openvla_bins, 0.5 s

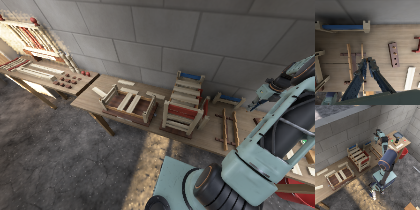R 610 22 686, 1 60 80, 100 5 -5, 9. Base. Camera 714, 0 -61 -80

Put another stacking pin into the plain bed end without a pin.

42 86 111 128 128 128 0 128 128 128
